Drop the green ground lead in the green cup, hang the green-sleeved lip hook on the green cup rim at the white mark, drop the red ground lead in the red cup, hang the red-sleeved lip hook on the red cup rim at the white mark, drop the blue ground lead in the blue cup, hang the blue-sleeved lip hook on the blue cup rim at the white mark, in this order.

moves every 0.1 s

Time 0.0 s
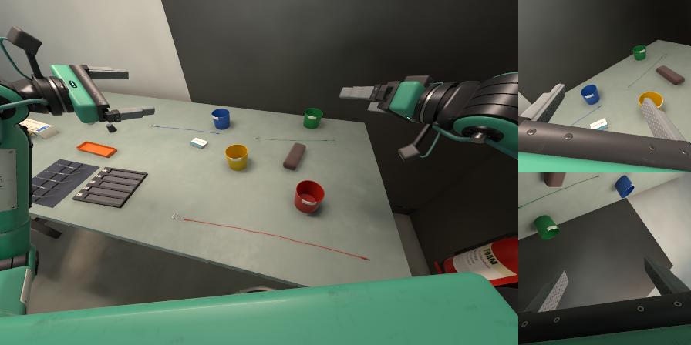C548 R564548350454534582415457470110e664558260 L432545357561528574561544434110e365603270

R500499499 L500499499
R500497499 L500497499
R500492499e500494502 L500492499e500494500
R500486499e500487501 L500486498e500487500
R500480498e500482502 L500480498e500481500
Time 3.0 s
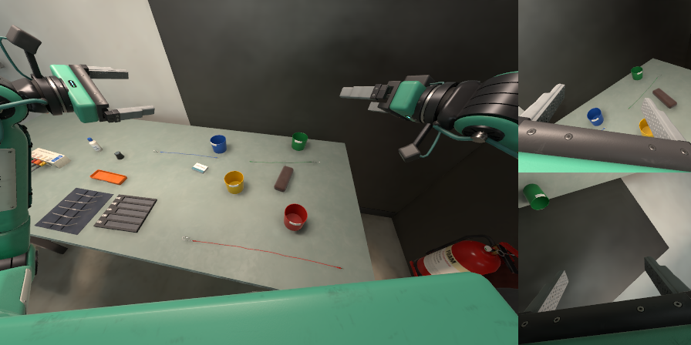C548 R564547350454534582415457470110e664558262 L432545357561528574561543434110e364603268

B500500457
R500499498 B500500449
B500500441
B500500434
B500500430
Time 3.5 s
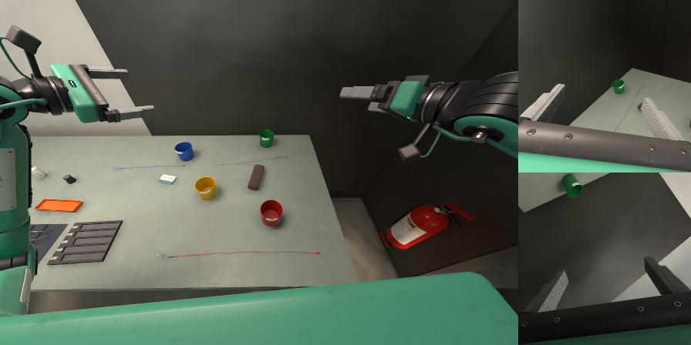C548 R564547350454534582415457470110e663558264 L432545357561528574561543434110e363603267

B500500425
B500500420
B500500419
B500500418
B500500417
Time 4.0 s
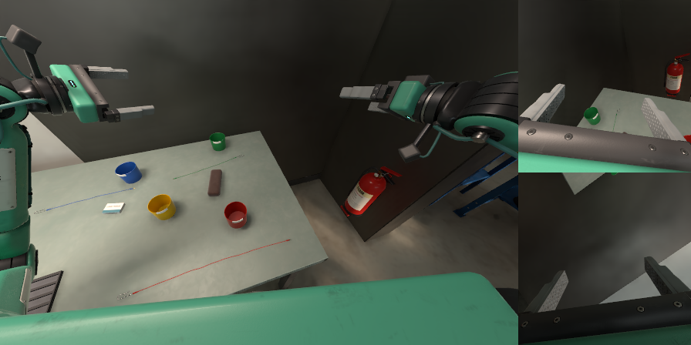C548 R564547350454534582415457470110e663558265 L432545357561528574561543434110e363603266

B500500417
B500500419
B500500423
B500500426
B500500432
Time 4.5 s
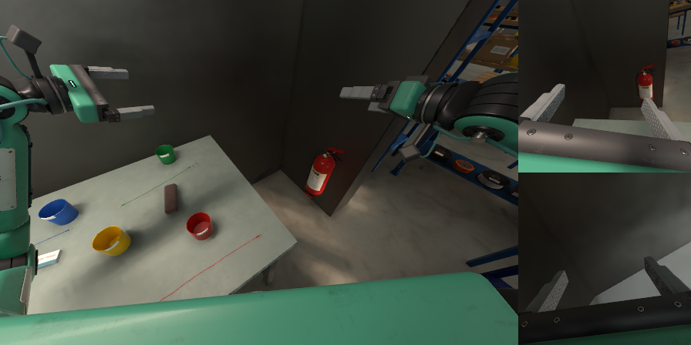C548 R564547350454534582415457470110e663558264 L432545357561528574561543434110e363603267

B500500438
B500500445
B500500454
B500500461
B500500470
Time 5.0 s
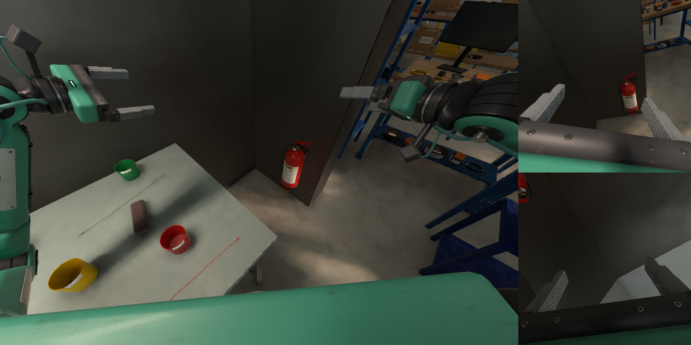C548 R564547350454534582415457470110e664558262 L432545357561528574561544434110e364603269

B500500479
B500500489
hold
hold
hold
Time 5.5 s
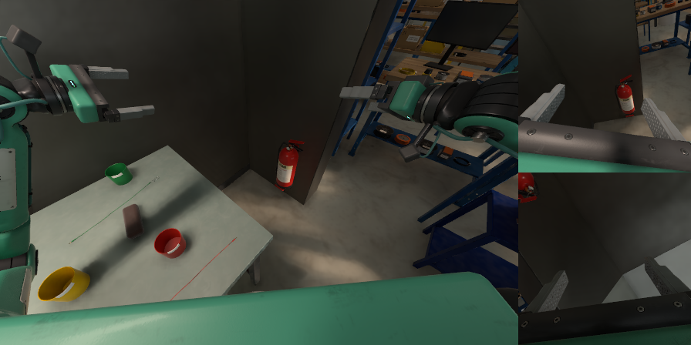C548 R564547350454534582415457470110e665558260 L432545357561528574561543434110e365603270

hold
hold
L498503499498500500460
L494508500495500501460
L488517502491499502460
L483525503487498504460
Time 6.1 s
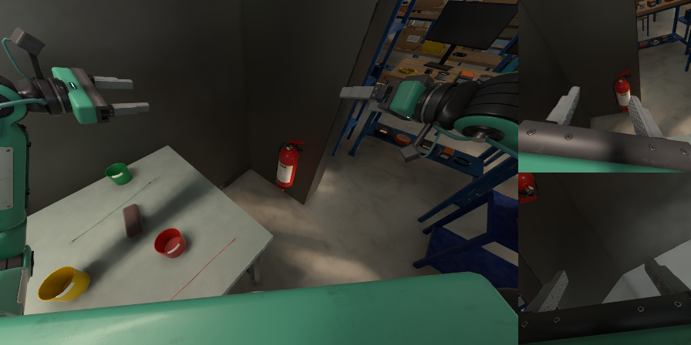C548 R564547350454534582415457470110e664558260 L430549358560534572561539431062e363602269

L478535505482498505460
L473541506478497506500
L470546507476495507500
L468549507475494508500e496489503
L468549507475493508500
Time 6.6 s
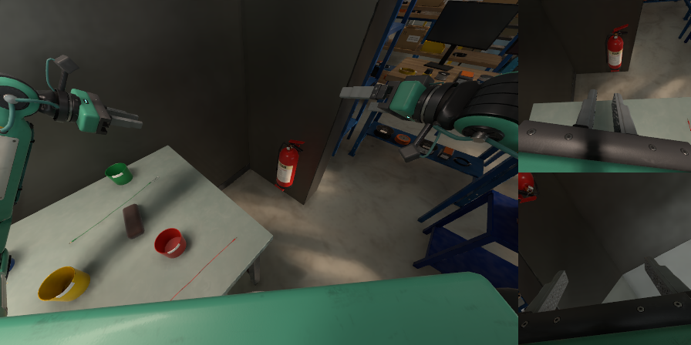C548 R564547350454534582415457470110e665558260 L416571362550566556563517424022e359596267

L468549507475492509500
L469547507476492510500
L469547507477492511500
L469548508477491512500
L470548508478490513500
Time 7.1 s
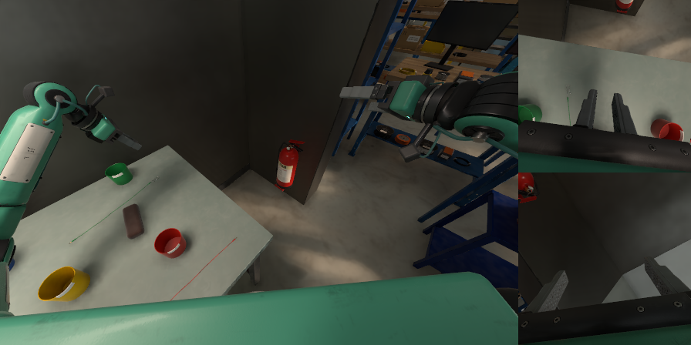C548 R564547350454534582415457470110e665558260 L399598367529592526572497431022e360591273

L470548509479490513500e507488521
L470547509480490514500e506482522
L469547508480489515500e512487526
L471548508481490515500e517490530
L475548508484491514500e520495529
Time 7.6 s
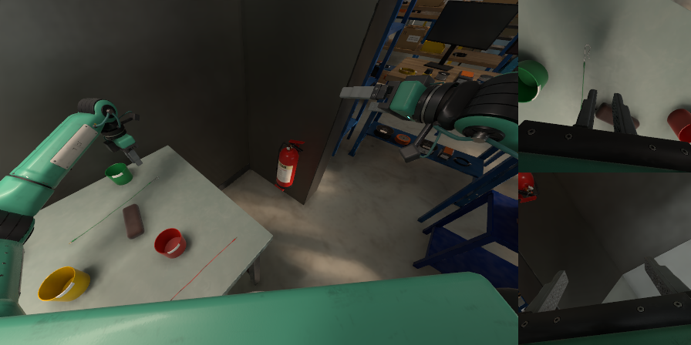C548 R564547350454534582415457470110e665558260 L383624372503600491585493448022e365585285

L479547507487493513500
L485547504491495510500
L490546503494497507500
L495539501
L499531500500500502500
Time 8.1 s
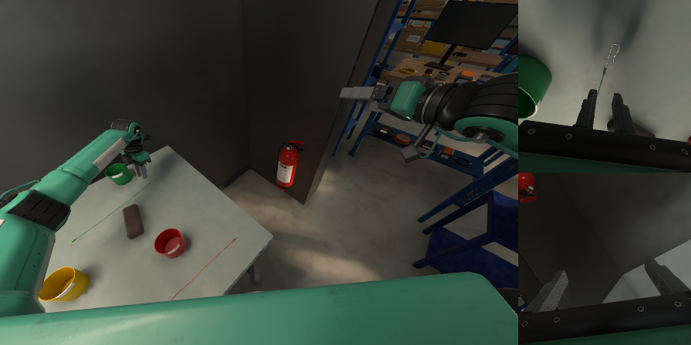C548 R564547350454534582415457470110e665558259 L375648374489596474590499457022e375589294

L500521499501500501500
L501512499
L501505499
hold
hold
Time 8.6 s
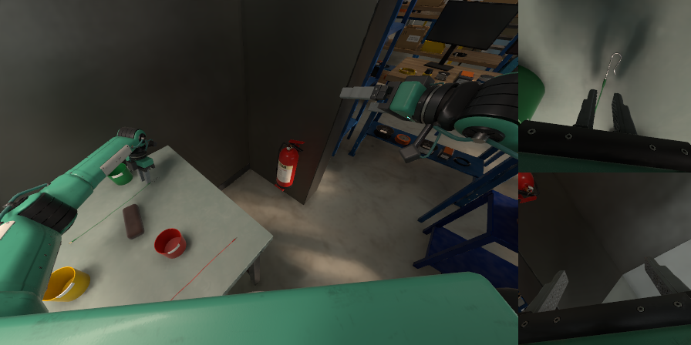C548 R564547350454534582415457470110e665558259 L375654374488596475590500457022e376591295

hold
hold
hold
L500498499
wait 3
L499501498500502500500
L497506497500506500500
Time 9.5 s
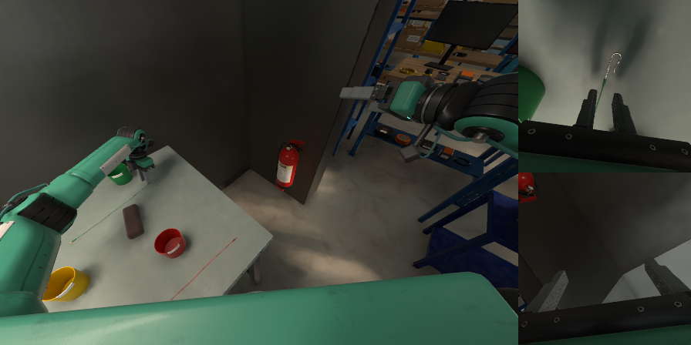C548 R564547350454534582415457470110e665558259 L375654374488596475590500456022e376591295

L497510497500507500500
L499511498
L500511499
L500511499
L500509499
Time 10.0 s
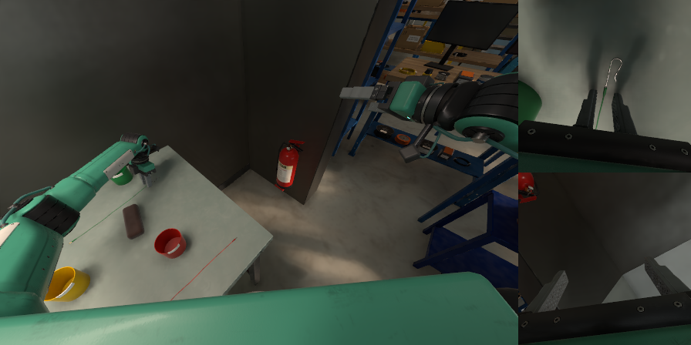C548 R564547350454534582415457470110e665558259 L374660374486596476587500450022e377593294

L500507499
L500506499
L500505498
L500504498
hold
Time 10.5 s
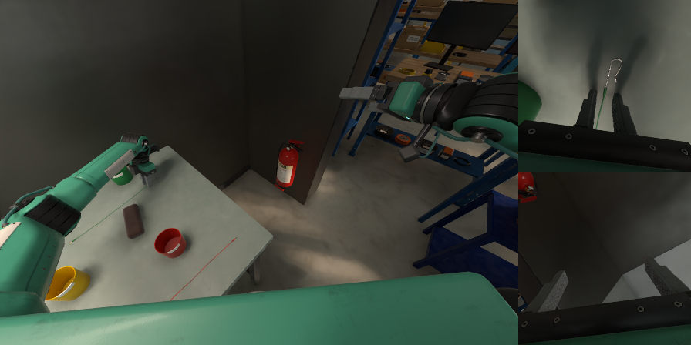C548 R564548350454534582415457470110e664558260 L374660374486596476587500450022e377593295

hold
hold
L500501499500500500496
hold
L500502499500500499496
L500502499500500499496
